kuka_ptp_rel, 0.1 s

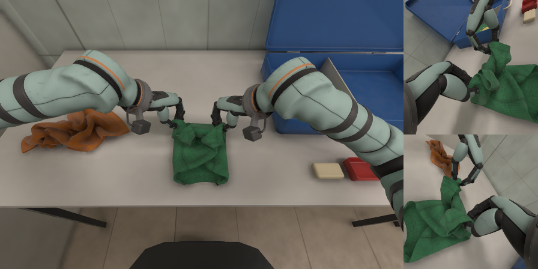R joints 61 45 -35 128 90 -102 72, 441 -49 138, -8 11 -99, 76 65 1, 1, tips 15 35 102, 18 50 105, 4 47 104. L joints 75 61 -53 128 89 -79 69, 449 66 144, -8 -11 -99, -77 64 -1, 0, tips 14 -36 103, 17 -49 105, 3 -47 104. Torso joints 174. Base. Head 0 44. Camera 185 0 496, 55 0 -83, 0 -100 0

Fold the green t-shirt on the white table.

R: PTP_REL {A1 -0.88, A2 0.07, A3 -0.45, A4 1.05, A5 -0.43, A6 0.22, A7 0.25}
R: GRIP(0.0)
L: PTP_REL {A1 -1.02, A2 0.11, A3 -0.31, A4 1.58, A5 -1.40, A6 0.21, A7 0.68}
